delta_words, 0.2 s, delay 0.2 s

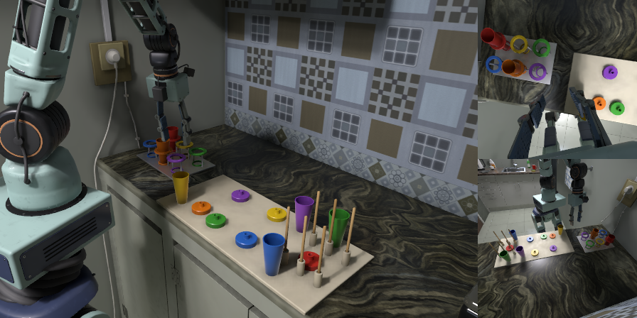R -176 390 1009, 6 99 14, 91 1 -41, 60. Base. Camera 560, 1 42 91, 100 -2 0

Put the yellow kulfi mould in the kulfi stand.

R right 22 down 17 near 83 tipnear 8 cw 3 tipleft 3 B500500500
